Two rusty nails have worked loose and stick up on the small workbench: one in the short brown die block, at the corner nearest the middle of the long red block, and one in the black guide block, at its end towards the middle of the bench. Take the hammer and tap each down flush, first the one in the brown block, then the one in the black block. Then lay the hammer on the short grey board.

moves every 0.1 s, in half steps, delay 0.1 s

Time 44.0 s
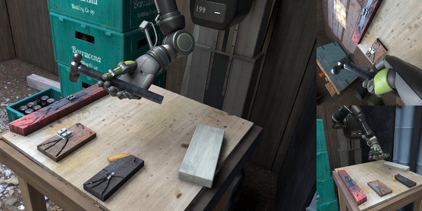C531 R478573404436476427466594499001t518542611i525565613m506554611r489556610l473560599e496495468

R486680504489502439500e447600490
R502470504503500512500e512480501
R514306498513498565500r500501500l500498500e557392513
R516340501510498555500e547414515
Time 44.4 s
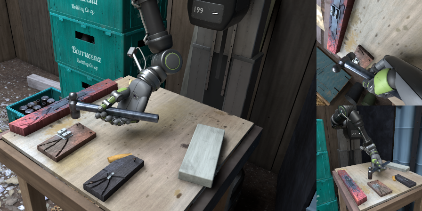C531 R476586403433483427479598496001t518543611i525566613m506554611r489556610l473560599e490506466

R504492505502500504500e504498500
R487664502489502443500r500499500l500501500e452594483
R484702503487502431500e440616486
R497518504500500496500e497508499
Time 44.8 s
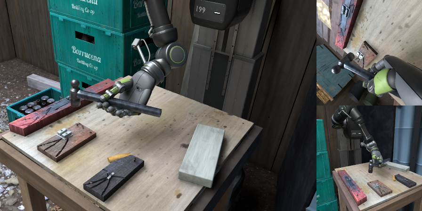C531 R476594404431489428489599495001t518543611i525566613m506554611r489556610l473560599e492503467

R513320498511498561500e554400512
R518320500512498558500r500501500l499498500e554402516
R509454505505502515500t502519491l500499500
R489634501492502455500
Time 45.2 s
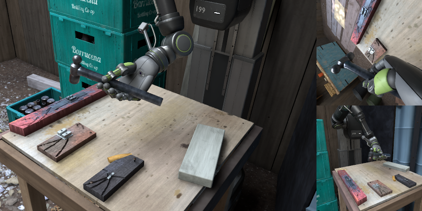C531 R478573404437476426466594500001t517542611i525565613m506554611r489556610l473560599e496496468

R483718501485502425500r500499500e433628485
R495570504496500478500e482536495
R511344499510498553500e549408510
R518304500513498565500t503522490i499484495r500501500e559388516
